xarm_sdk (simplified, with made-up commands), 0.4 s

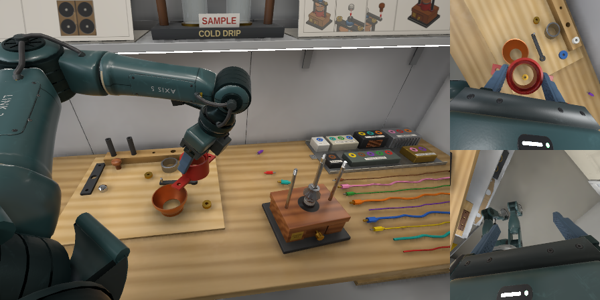R 291 -299 1080, 0 0 -100, 0 -100 0, 110. L 389 337 948, -4 47 -88, 100 5 -2, 68. Base. Head 35 35. Camera 102 50 1259, 67 46 -58, 57 -82 0
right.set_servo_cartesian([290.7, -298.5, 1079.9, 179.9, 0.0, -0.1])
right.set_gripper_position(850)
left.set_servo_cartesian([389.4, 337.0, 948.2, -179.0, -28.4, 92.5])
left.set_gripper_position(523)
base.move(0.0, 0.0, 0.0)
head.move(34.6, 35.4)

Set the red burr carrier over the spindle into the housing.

right.set_servo_cartesian([290.4, -298.5, 1080.2, 180.0, 0.0, -0.1])
left.set_servo_cartesian([440.1, 240.7, 1002.3, -179.6, -28.4, 74.4])
left.set_gripper_position(447)
base.move(0.0, 0.1, 0.0)
